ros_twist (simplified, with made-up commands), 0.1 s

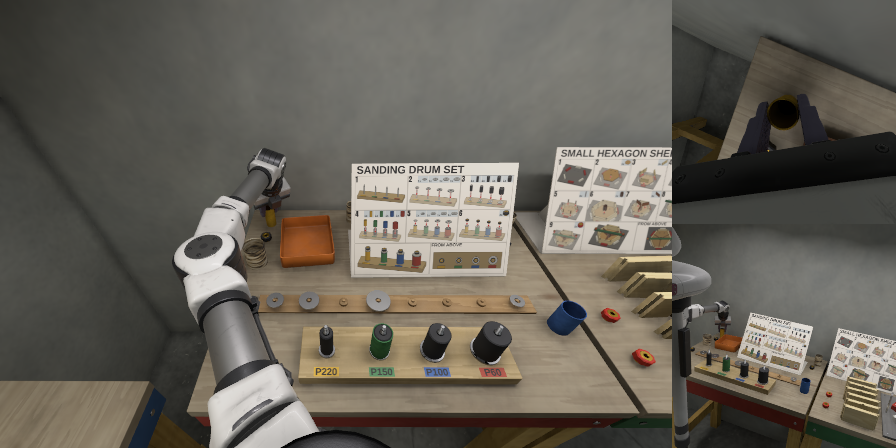R 978 211 57, 32 21 -92, 57 -82 1, 31. Base. Head 0 41. Camera 254 0 634, 75 0 -66, 0 -100 0

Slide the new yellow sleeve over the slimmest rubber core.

twist: {linear: {x: 0.000, y: 0.000, z: 0.080}, angular: {x: 0.00, y: 0.00, z: 0.00}}
gripper: {position: 0.029}
cmd_vel: {linear: {x: 0.000, y: 0.000}, angular: {z: 0.00}}
head: {pan: 0.00, tilt: 0.00}
